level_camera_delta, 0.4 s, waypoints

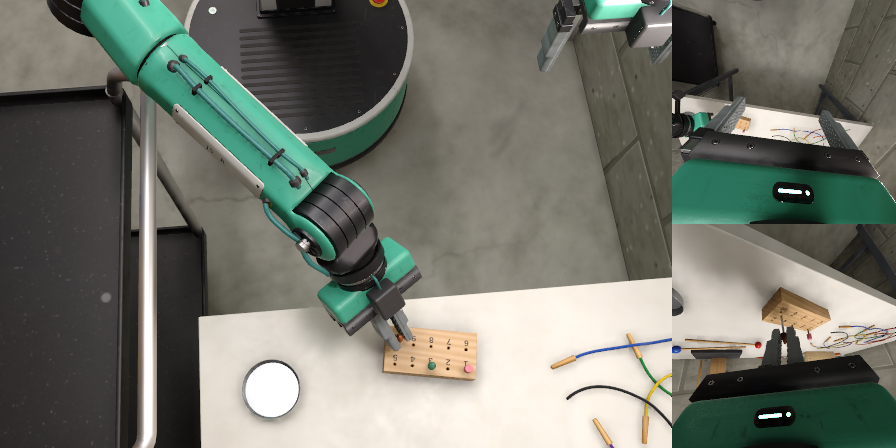R 81 842 144, 40 79 -47, 77 -1 64, 9. L 283 607 399, 0 100 0, 100 0 9, 110. Camera 912, 1 95 33, 100 -1 0

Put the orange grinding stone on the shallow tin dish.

R493481499495491508498 L500500500500500500500
